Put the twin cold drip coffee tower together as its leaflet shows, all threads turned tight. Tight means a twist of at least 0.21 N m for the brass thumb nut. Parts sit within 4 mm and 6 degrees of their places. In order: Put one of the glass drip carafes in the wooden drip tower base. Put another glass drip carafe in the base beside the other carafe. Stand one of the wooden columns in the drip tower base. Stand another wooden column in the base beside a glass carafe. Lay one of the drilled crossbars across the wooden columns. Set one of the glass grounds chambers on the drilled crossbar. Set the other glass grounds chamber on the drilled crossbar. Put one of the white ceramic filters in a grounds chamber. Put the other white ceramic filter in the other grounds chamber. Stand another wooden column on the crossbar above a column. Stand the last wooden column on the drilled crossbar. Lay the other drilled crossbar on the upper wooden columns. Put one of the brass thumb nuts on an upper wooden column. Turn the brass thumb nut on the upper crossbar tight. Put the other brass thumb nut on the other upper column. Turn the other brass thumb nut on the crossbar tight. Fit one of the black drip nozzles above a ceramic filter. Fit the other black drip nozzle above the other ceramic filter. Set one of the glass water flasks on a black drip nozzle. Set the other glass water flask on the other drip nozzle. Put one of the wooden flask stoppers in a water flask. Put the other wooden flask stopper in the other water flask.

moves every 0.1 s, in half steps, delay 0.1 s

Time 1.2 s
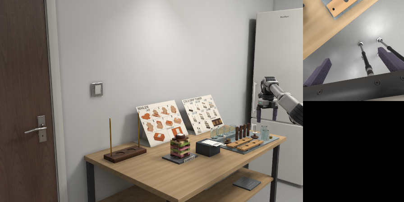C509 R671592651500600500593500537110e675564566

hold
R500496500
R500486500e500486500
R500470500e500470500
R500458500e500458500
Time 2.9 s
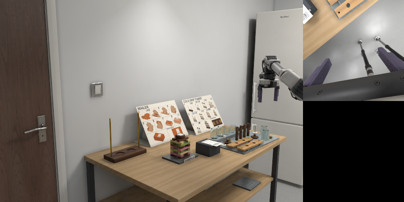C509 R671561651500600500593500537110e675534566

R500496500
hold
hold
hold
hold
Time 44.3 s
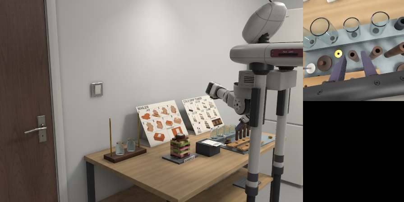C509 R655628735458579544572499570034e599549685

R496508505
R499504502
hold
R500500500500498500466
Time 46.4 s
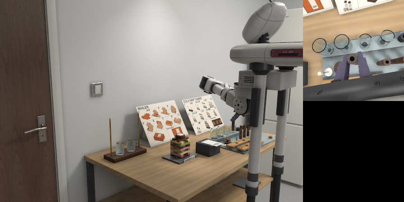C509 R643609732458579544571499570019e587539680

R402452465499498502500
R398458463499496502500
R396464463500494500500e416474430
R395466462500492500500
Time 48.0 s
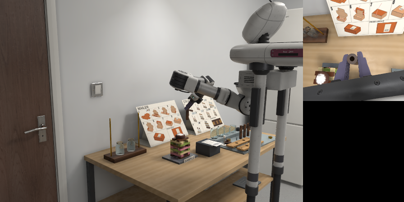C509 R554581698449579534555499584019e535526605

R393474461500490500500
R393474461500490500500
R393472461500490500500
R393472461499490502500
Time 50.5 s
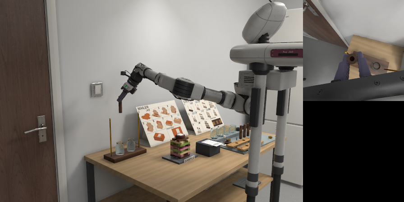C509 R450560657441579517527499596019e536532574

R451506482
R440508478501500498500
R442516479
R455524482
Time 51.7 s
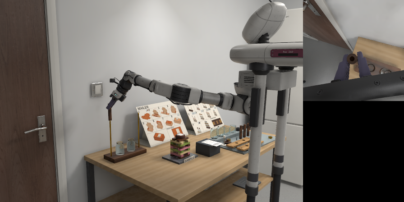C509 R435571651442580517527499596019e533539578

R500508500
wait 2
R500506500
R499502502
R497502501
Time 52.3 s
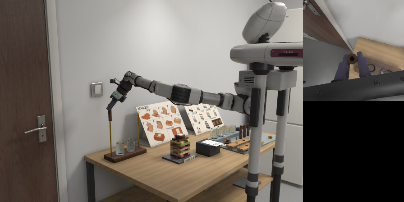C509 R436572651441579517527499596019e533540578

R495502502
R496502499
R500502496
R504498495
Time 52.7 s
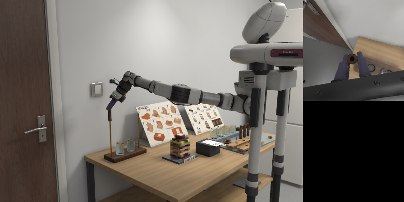C509 R435572651442580517527499596019e533540578

R505498498
R506498502
R505500504
R501500507
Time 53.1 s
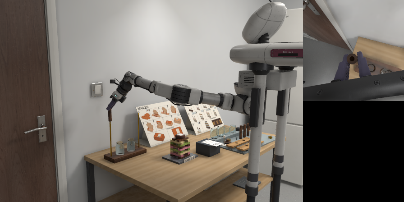C509 R436572651442579517527499596019e533540577

R500500506
R497500503
R496500500
R498500499
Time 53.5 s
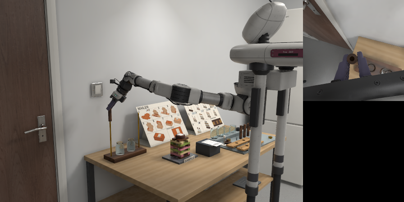C509 R435572651442580516527500596019e533539578

R502502501
R502506501
R502508501
hold
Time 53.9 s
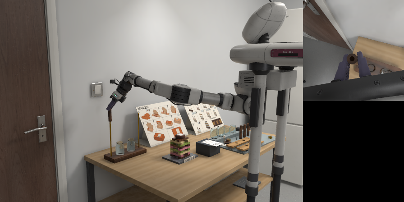C509 R435572651442580517527499596019e533540578

hold
R500500500
hold
R500502500
R500512500
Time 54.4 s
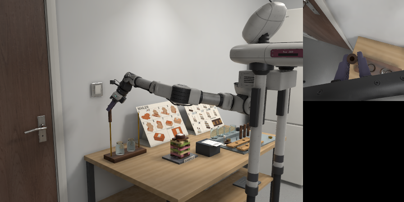C509 R435573651442580517527499596019e533540578

R500526500
R500548500
R500568500
R500578500
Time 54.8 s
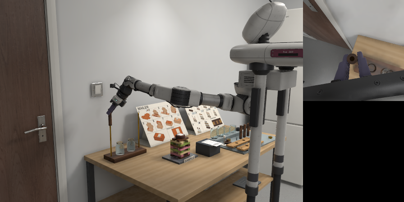C509 R435580651442580517527499596019e533542577

R500580500
R500580500
R500580500
R500580500
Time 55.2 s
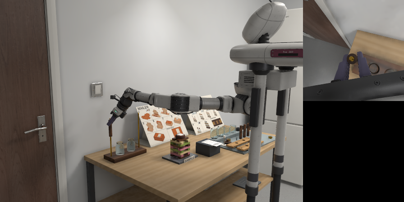C509 R435597651442580517527499596019e532550576

R500580500
R500580500e498546506
R500576500e500546504
R500570500
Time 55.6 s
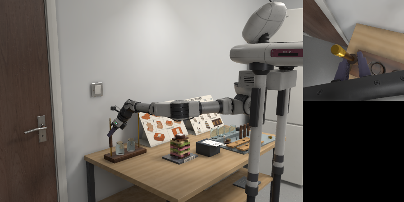C509 R435614651442580517527499596019e532559576

R500558500
R500540500
R500524500
R500514500
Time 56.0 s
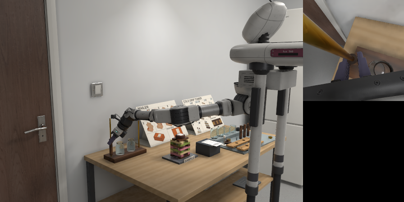C509 R435625651442580517527499596019e532565577

R500508500
hold
hold
R502500501
hold
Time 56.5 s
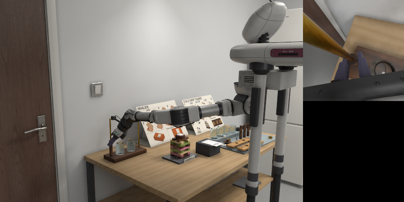C509 R435627651442580517527499596019e532566577

R500500500500500500512
hold
hold
hold
hold
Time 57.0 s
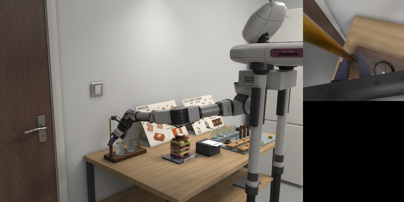C509 R435627651442580517527499596024e532566577

hold
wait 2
R512486496
R523470492
R532452489
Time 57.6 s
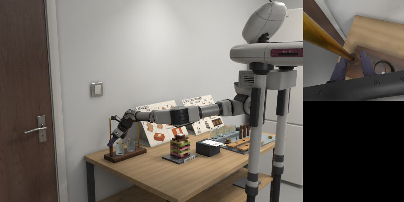C509 R436626651442580517527499596031e533566576

R539448490
R543458496
R547476506
R569482521e506488479
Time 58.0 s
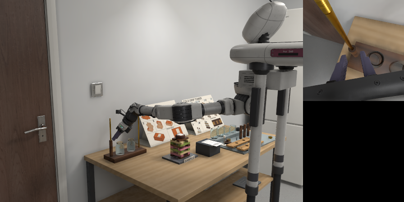C509 R444616649441579517527499596031e534560568

R593480536498504499500e506488481
R610480542500506500500e504488484
R616484549500506500500e502486490
R617486552500508500500e499488504
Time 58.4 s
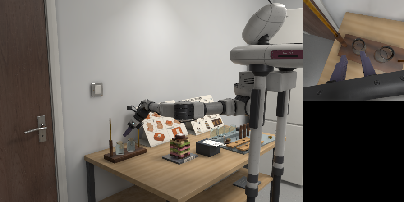C509 R462612656442579518529500596031e536557564

R616492555501508498500e495494513
R615496557501508498500e491500522
R614500559500508500503
R613504563500508500500
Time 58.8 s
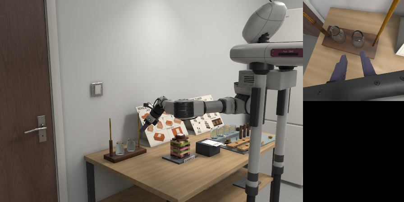C509 R486609668443579521534499594031e535556566

R610506564500508500500
R609510566498508499500e483508569
R609514568498508499500
R608516569501508498500
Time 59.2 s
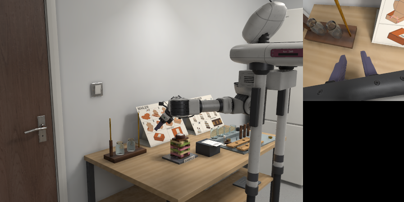C509 R510611681444579524539500592034e532556577

R606516569500508500500e492518589
R606518569500508500500
R606520569500508500500
R609520568500508500500
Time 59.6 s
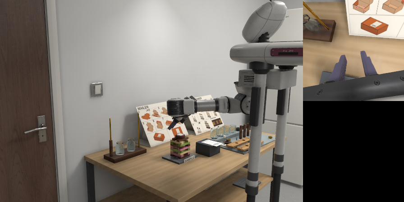C509 R532614696445579527544500590034e530559597

R609516566500508500500e517518608
R610512564500508500500e524520607
R612510560500508500500e534520609
R615506557500506500500e541516607
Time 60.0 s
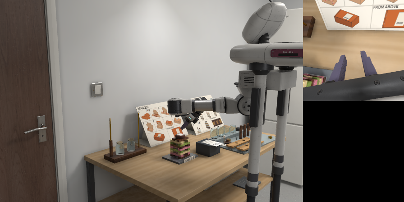C509 R555618711447579530549500587034e533563620

R616506555500506500500e548508606
R615500551500508500500e553476603
R616498549500508500500e561476600
R618494545500508500500e568478594
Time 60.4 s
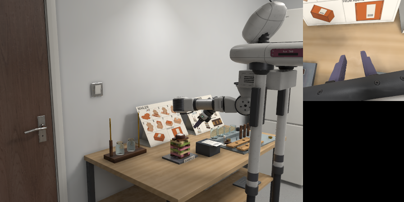C509 R579619723448579533554500584034e543563643

R621492542501508498500e577470592
R622488540503508499500
R623486537500508500500
R622486534500506500500
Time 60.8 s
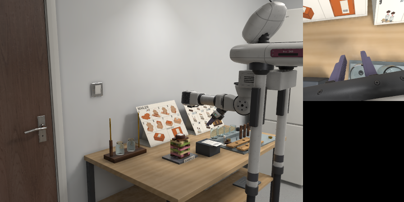C509 R605617732450579536558500581034e558558663

R620486533500504500500e599468564
R621484532
R622480530e613464552
R622484528e615472542
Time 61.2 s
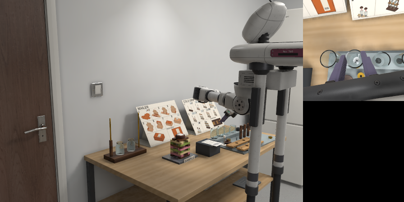C509 R631614740451579537561500579034e579553678

R622482528e616486534
R623486526
R623486526
R623494526
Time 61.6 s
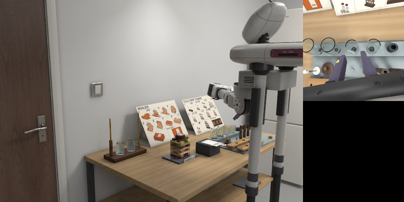C509 R657610746451579537561500580034e604550686

R623502526
R614520527
R597536526
R559544524
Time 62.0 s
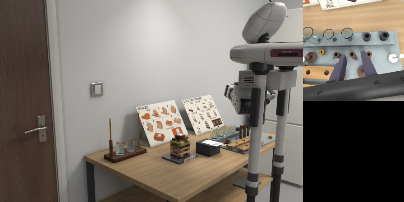C509 R682611751451579536561501580034e632553687

R523540518
R502526512
hold
R500502500
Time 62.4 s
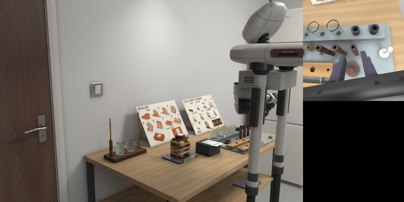C509 R690619755451579536561501580034e644558684

hold
R497502501
R494508504500502500500
R490518509
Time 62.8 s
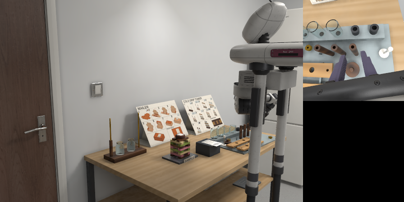C509 R690619755451579537561500579034e644558684

R483530515
R477536519501500498500
R475538518
R478536517
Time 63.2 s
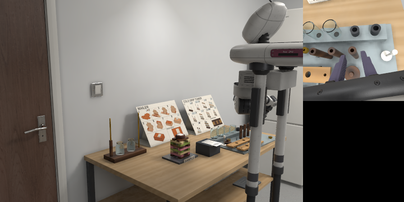C509 R687625758452579537562500579034e642561685

R484528513
R490518509
hold
R499502502
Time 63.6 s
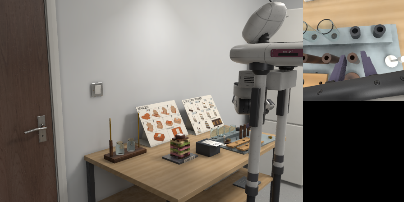C509 R683631761452579537561500579034e641564685

R500500500500500500466
R500500500
hold
hold
hold
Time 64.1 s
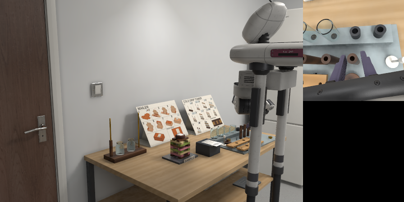C509 R683631761452579537561500579026e641564685

hold
hold
hold
R500486500
R500472500
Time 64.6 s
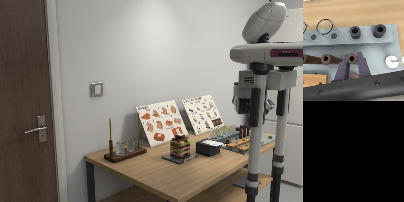C509 R683631761452579537561500579019e641564685

R500462500
R498460499
R491458505
R480458507
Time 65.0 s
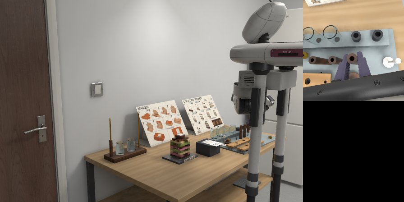C509 R683623761452579538562500579019e640560685

R458446509
R435434511e429464510
R417430503e407464510
R408436493e397462504
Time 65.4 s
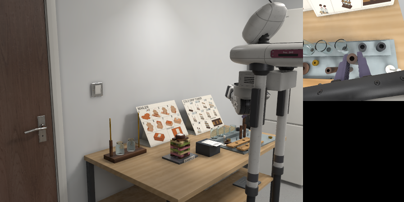C509 R672611763452579538562499579019e630554687

R403444484
R400456475
R398458470
R398462463
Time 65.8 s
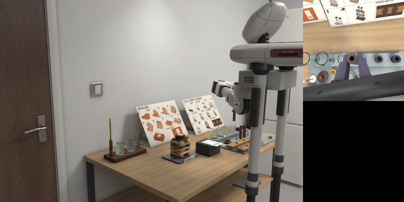C509 R652599759453579538562499579019e608546686

R400464460
R401468458
R399470457e403480457
R399472455
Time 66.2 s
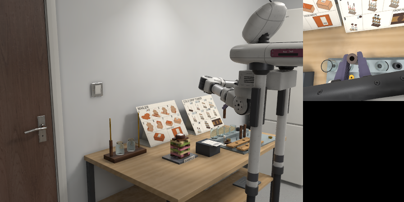C509 R631592750453579538562499578019e586539679

R400472453
R400472453
R400472453
R401474451e420486425
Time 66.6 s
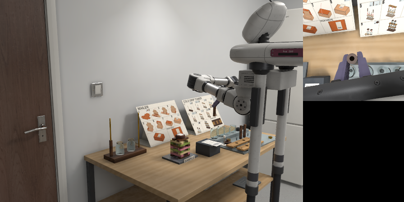C509 R610586740452579539562499579019e566534666

R401474451e424490420
R401474451e432490417
R401472451
R401472451
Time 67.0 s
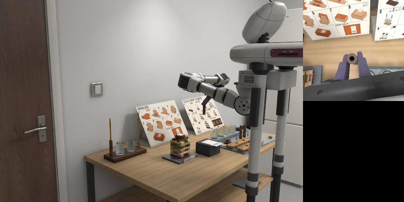C509 R589580729452579539562499579019e550531649

R401472451
R401472451e453498401
R403470452e460502402
R403470452e468502403
